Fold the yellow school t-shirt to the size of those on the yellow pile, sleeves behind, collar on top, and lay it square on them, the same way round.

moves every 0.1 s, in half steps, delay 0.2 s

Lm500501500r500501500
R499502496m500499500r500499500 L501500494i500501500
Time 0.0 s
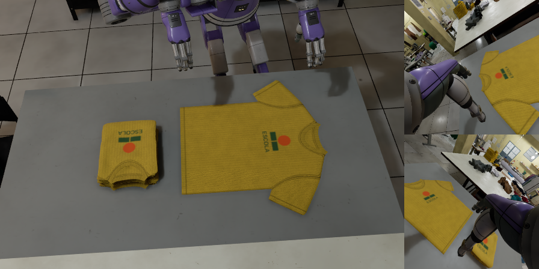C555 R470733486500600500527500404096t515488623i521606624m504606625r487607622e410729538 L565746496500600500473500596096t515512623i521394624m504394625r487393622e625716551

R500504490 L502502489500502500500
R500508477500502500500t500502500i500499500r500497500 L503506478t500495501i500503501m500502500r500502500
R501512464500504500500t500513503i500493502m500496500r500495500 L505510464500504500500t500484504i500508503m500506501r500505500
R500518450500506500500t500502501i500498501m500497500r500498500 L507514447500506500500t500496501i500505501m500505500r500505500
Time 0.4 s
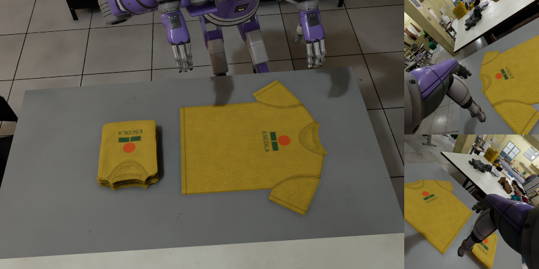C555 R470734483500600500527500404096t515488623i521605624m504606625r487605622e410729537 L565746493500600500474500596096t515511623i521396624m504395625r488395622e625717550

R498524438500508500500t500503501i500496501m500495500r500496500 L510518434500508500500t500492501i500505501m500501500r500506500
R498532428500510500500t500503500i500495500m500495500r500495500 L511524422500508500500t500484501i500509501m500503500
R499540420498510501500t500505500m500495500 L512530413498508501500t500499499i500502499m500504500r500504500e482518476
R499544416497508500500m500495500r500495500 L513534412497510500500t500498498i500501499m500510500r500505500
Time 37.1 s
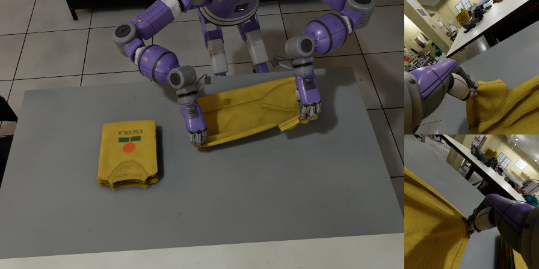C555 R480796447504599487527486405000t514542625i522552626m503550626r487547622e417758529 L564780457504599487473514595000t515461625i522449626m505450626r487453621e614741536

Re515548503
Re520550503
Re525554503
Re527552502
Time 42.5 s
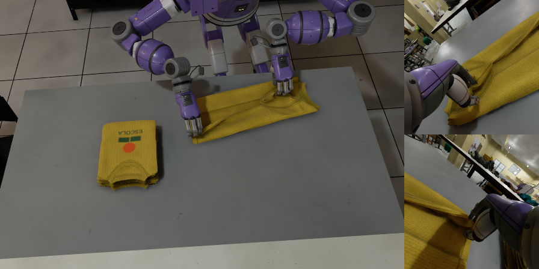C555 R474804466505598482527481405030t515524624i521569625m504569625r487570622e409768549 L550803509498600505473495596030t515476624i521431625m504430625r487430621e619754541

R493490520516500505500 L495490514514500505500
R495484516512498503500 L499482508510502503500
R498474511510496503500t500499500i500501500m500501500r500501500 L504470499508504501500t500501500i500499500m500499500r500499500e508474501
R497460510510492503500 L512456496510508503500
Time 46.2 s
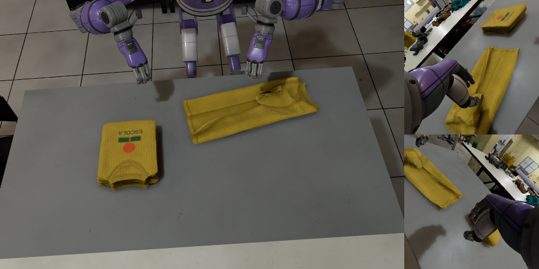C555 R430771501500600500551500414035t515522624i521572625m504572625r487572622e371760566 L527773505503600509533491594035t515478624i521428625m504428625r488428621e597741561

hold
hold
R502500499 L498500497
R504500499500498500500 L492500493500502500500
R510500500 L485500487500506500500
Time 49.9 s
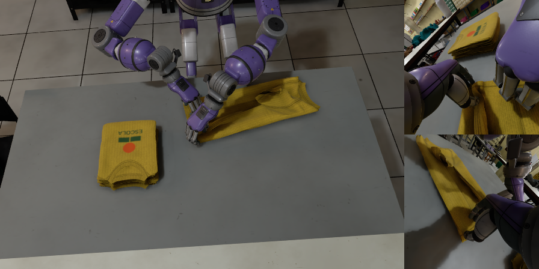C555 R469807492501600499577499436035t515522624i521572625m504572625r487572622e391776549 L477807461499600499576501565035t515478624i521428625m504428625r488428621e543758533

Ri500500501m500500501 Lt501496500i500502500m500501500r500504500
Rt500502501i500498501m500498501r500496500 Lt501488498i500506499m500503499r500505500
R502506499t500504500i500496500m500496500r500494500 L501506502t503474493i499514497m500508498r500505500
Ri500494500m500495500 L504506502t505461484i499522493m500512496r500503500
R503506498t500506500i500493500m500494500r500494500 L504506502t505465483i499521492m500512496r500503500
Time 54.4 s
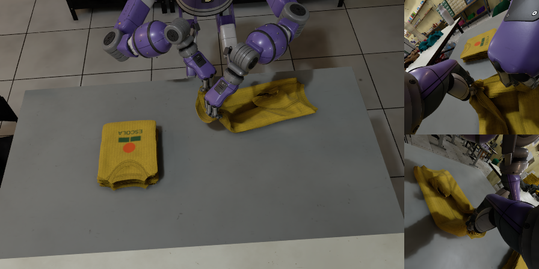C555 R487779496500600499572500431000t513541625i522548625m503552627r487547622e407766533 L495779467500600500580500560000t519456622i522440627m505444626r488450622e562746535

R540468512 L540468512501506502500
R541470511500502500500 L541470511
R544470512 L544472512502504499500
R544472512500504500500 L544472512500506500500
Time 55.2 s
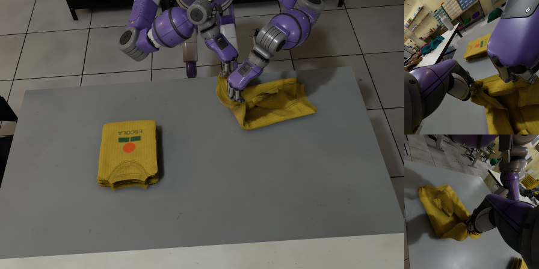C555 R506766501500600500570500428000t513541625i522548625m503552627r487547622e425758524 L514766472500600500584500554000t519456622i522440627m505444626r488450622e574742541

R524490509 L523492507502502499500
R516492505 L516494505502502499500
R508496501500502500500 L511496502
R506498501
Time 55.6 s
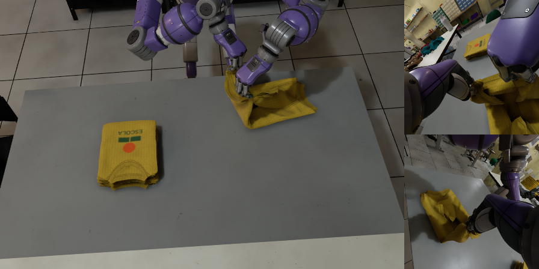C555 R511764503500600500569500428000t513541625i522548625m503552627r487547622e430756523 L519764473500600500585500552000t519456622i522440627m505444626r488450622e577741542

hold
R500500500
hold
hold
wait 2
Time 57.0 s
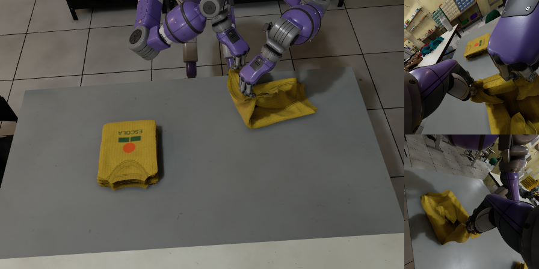C555 R514764504500600500569500427000t513541625i522548625m503552627r487547622e434755522 L523764474500600500586500552000t519456622i522440627m505444626r488450622e579741544

R543502517e521466494 L544502509
R548506516e528472497 L550506512500504500500
R549512515e534484499 L553512513500506500500
R549518515 L550518512
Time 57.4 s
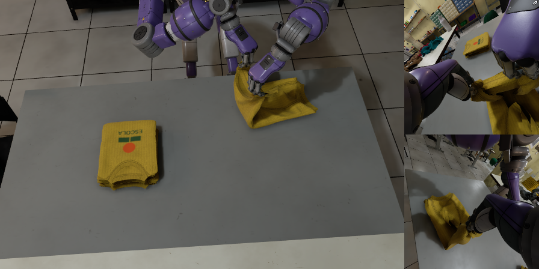C555 R524765507500600500569500427000t513541625i522548625m503552627r487547622e439749521 L533765476500600500587500549000t519456622i522440627m505444626r488450622e584742548

R549524515 L548524514500504500500
R548528514 L548528514500506500500
R548534514500502500500 L548532514500506500500
R545534513 L545534513500506500500
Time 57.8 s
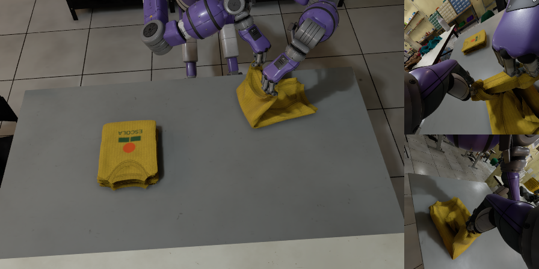C555 R533769510500600500569500427000t513541625i522548625m503552627r487547622e448749522 L542769478500600500589500546000t519456622i522440627m505444626r488450622e589745553

R543534513499502498500 L543534513500506500500
R543536513499502498500e530504507 L543536513502504499500
R540536512500504500500e528484504 L541538511502504499500
R538538511500504500500e525474503 L538540511500506500500
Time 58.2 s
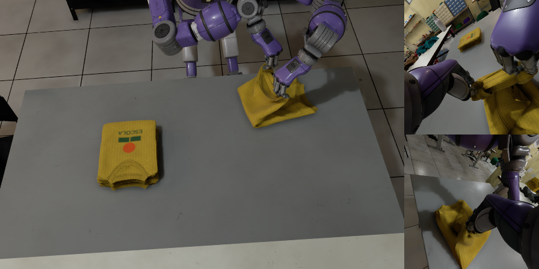C555 R543777513500600500568500426000t513541625i522548625m503552627r487547622e456751523 L552776481500600500590500543000t519456622i522440627m505444626r488450622e593749557

R537542509500504500500e526474505 L538542511500506500500m500514493
R536542511e528476507 L534542509500506500500
R532542509499502498500e525482506 L532544509500506500500
R529544508e523498507 L529544508i497530486
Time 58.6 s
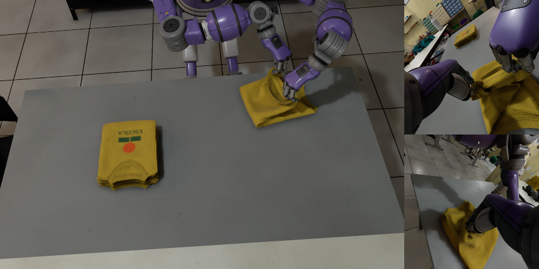C555 R552785515499600500566501425000t513542625i522548625m503552627r487547622e462746524 L561785484500600500592500539000t519456622i522440627m505444626r488450622e596752561

R523540507 L523542507500504500500
R518536507 L519536505
R514530505 L514528505t503464478m500514493
R511524504 L511524504
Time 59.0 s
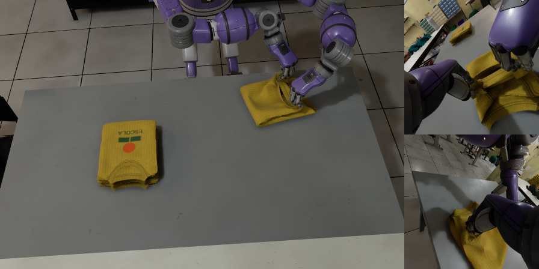C555 R558795517500600500565500424000t513542625i522548625m503552627r487547622e467747526 L567795485500600500593500536000t519456622i522440627m505445626r488450622e597755563

R507516502 L507516502r500501500
R503510500 L504510499500502500500
hold
hold
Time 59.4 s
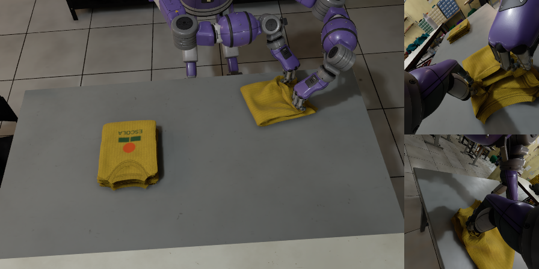C555 R560799518500600500565500424000t513542625i522548625m503552627r487547622e468749527 L569799486500600500593500535000t519456623i522440627m502446625r488451622e597757563

hold
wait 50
R503502500 L503502500
Rt507537479i497480489m502487492r500503500 L507502502t501470483i498526489m503509495r499497500
R503502500t504514493i499499498m501501497r500508500 L508502504t498491495i499510495m502498498r499489501
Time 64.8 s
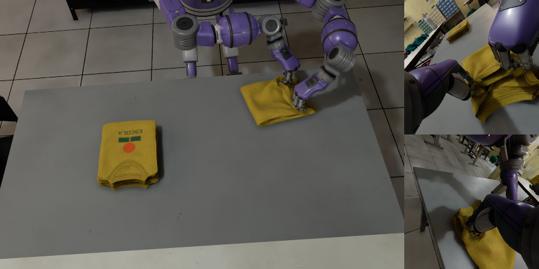C555 R560800517500600500565500424000t513542625i522548625m503552627r487547622e468749527 L569800486500600500594500535000t519456623i522440627m502446625r488451622e597757563

R504502502t502489499i500516500m500514499r499518500 L507502502t497513501i500495498m501488500r500485500
R505502504t502482500i499519501m498514499r500518500 L508502501t497519502i500491499m500487500r500482500
R507502502t504478501i499520500m498514499 L510502503t497521502i500490499m500487500
R508500501t501487501i499511500m499506499r501507500 L511500504t498513501m500494500
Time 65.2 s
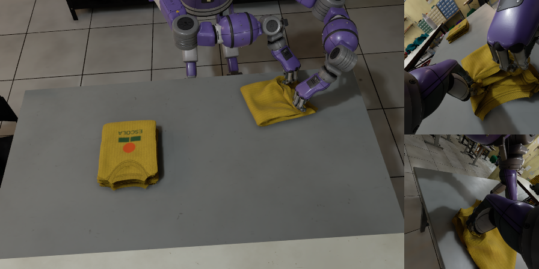C555 R561800518500600500565500424003t513540623i522556625m505561626r487559622e469749527 L570800486500600500594500535007t517461623i521439625m504439625r487440622e597757564

R510500503t500496500i500503499m500501499 L512500503t499504500i500498500m500499500
R512500503t500501500i500499500 L515500503t500499500
R515500503 L518500507
R519500505t500503500i500501500r500499500 L522500506i500501500
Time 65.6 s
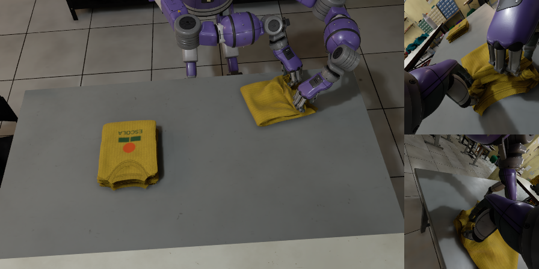C555 R563800518500600500565500424032t515523624i521570625m504570625r487569622e471749528 L573800487500600500594500535032t515477624i521430625m504430625r487430622e598757565

R520500507t500510498i500497499m500498499r500496500 L525500506
R520498507t501517496i500492498m500496499 L525498506e506490508
R519496505t501518495i500491498m500495499 L523496507
R520490507t501510497r500498500 L522490506
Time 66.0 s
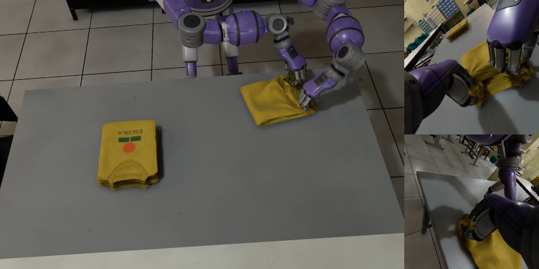C555 R567800519500600500565500424024t515530623i521569625m504568624r487567622e476749530 L578800488500600500594500535029t515475624i521431625m504431625r487430622e599756566

R516484505t500502500i500499500 L519486505t500501500i500499500m500499500
R508474501500502500500t500494502i500502501m500501500r500500499 L511474502
R499466498500504500500t499487504i500506502m500504501r500503500 L505464496500502500500t500502500i500498500m500498500r501498500
R490454497500508500500t499482504i500509502m500507502r500507500 L501454492500506500500m500498500
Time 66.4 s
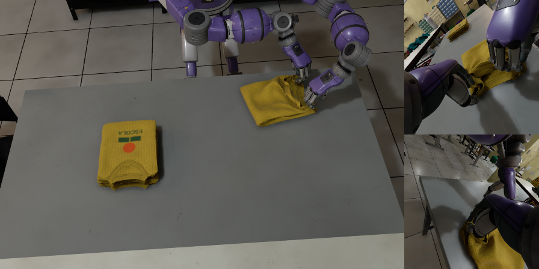C555 R571798521500600500565500424006t516542620i521561623m504564624r488564622e479747532 L583798490500600500594500535030t515476624i521431625m504431625r487430622e600754567

R485448497500512500500t499487502i500505501m500503501r500504500 L498450491500508500500t500502500i500498500m500497500r500497500
R481456495500514500500t500490501i500506500m500505500r500506500 L494456489500506500500m500498500
R480464493500518500500t500497500i500501500m500501500r500501500e492462496 L493464488500506500500t500502500i500498500m500498500r500498500
R475472494500520500500t500496500i500504500m500504500r500504500e495462496 L489472488502508499500
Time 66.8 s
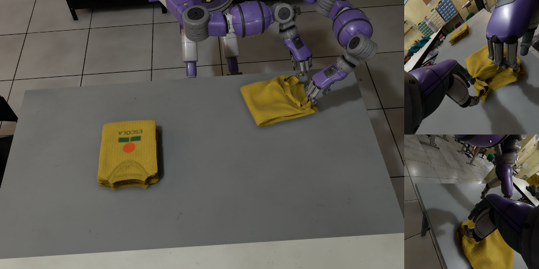C555 R568786520500600500558500419030t515524624i521569625m504570625r487570622e478742531 L582786488499600500595501531035t515478624i521428625m504428625r487427622e597750562

R474476495500520500500 L486476488502508499500t500502500i500498500m500498500r500498500
R471478495500522500500t500497500i500503500m500503500r500503500 L480478487500506500500r500499500
R470478493500526500500t500497500i500502500r500502500 L476480485500506500500t500502500r500499500
R468484494501526502500 L472484486500506500500i500499500
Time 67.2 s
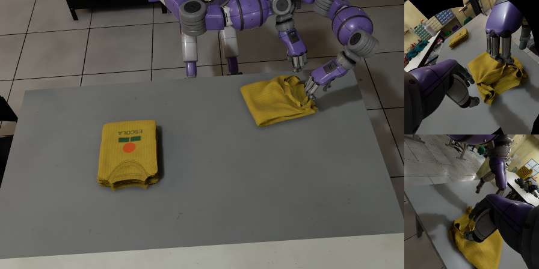C555 R563781519500600500547500412037t515521624i521573625m504573625r487574622e475735530 L580781485500600500597500526038t515479624i521426625m504426625r488426622e594747557

R467488493501528502500i500501500m500501500r500501500e490482497 L468488484499506498500m500499500r500499500
R462490494500532500500e490480497 L465490484499506498500
R462492494500532500500e492476499 L465492487500506500500
R469496496500524500500e492476499 L470496490
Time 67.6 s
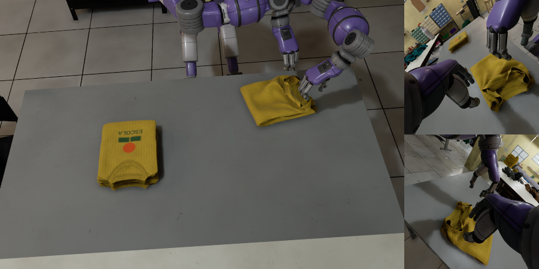C555 R556778517500600500527500404041t515519624i521575625m504575625r487575622e473732529 L573778482500600500598500521041t514481624i521425625m504425625r488425622e590746553

R479500496500516503500e496480501 L480500493500502500500e494496492
R490500497500510503500 L489498496
hold
hold
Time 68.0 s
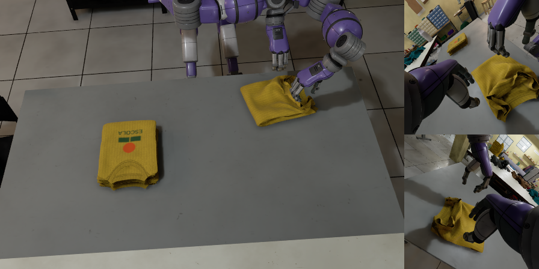C555 R550777516500600500510500401041t515519624i521575625m504575625r487575622e472728529 L568777480500600500598500518041t514481624i521425625m504425625r488425622e588744551

R500500500
Rr500501500 Lt501499500r500501500
R496500498 L498500501i500501500m500501500
R491500494t500498500i500502500m500502500r500502500 L498502504500498500500t500497500i500503500m500503500r500503500
R483500491502498499500r500501500 L496502508500496500500t500496500m500501500r500504500
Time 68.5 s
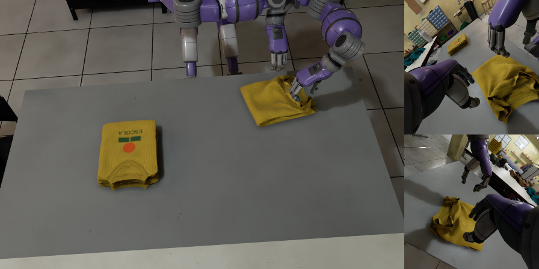C555 R549777516499600500509500400041t515519624i521575625m504575625r487576622e472728529 L567777480500600500598500519041t515481624i521425625m504425625r488425622e588745551

R475502487t500497500i500503500m500503500r500502500 L496502511500492500500t501484497i500508499m500504499r500505500
R467504483500498500500 L493504513500490500500t500497500i500504500m500504500r500504500
R463508478500496500500t500497500i500503500m500502500r500503500 L488506517501488502500t500496500i500506500m500508500r500507500
R458512472500496500500m500502500r500503500 L486510521501486502500t499496502i500508501m500511501
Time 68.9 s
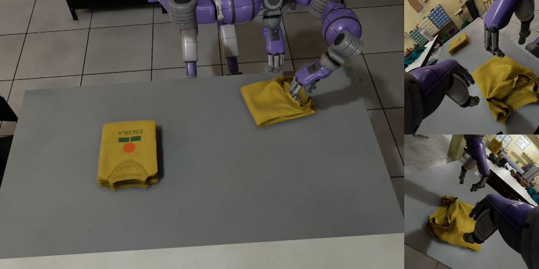C555 R545777514500600500510500401046t515517624i521577625m504578625r487577622e466728527 L566777482501600500597500523027t515472623i521431625m504428625r488429622e592746555

R454514470500496500500t500497500i500502500m500502500r500503500 L485514524500486500500t500495499i500503499m500501499
R457518467500494500500t500497500i500502500m500503500r500503500 L482520526500484500500t502480494i500512497m500505498r500505500
R464520469500494500500i500502500 L479520526498484501500t500499500i500504500m500504500r500505500
R473522471500494500500t500497500i500503500m500503500r500502500 L478522527498484501500t500502502i500501501m500503501r500506500
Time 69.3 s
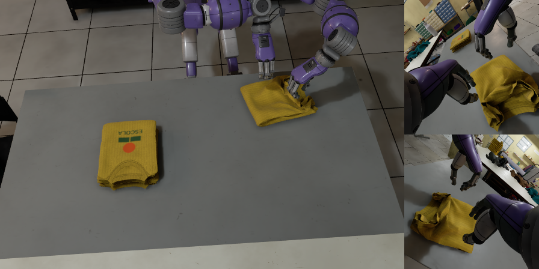C555 R535780508500600500514500401051t515514624i521580625m504580625r487581622e455729523 L563780487500600500594499533016t515467624i521437625m504435625r488436622e597750562

R480524470500494500500r500502500 L476524528501484502500t499506503i500500501m500503501r500506500
R489528466500492500500t501497500i500503500m500503500r500503500 L473530528501484502500t500500501i500504500m500505500r500506500
R495534464498490501500 L469534529500484500500t500496500r500506500
R498540464498490501500t500498500i500502500m500502500r500502500 L467540530500484500500t500495500i500504500m500505500r500505500
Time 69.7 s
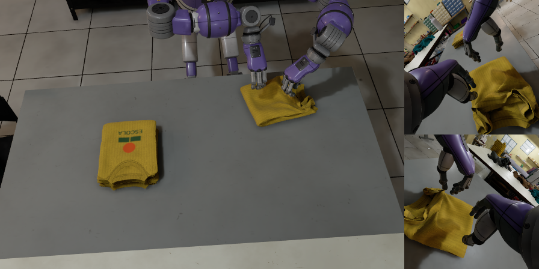C555 R530785501500600500519500402057t514511624i521583625m504583625r487583622e449733522 L558785492500600500590500544010t515466624i521441625m504439625r488443622e602752570

R500542467499492498500 L469544526501486502500t500496500i500504500m500505500
R499546476499494498500 L477546520501490502500t500496500i500504500m500505500
R499546488499496498500 L489542508t500496500i500504500m500504500
R501544494 L497538502t501488496i499506497m501503498e502504506
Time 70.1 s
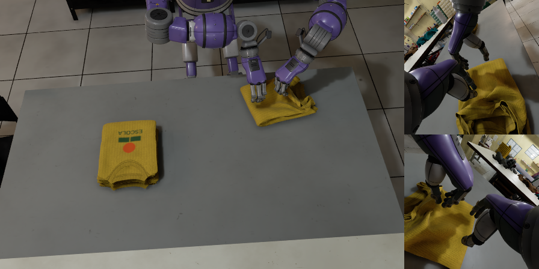C555 R530794494500600499526499403061t515509624i521585625m504585625r487585622e447738521 L551794499500600500584500554000t515461624i521447625m504446625r488448622e604755576

R502542499 L498534501500500500500t503473488i499515493m501508496
R501532502 L503524500t504469484i498518491m501509495
R500524500 L503518500t503479491i498514495m500506498r500505500
R500516500 L503512500t505472483i495518491m500509495
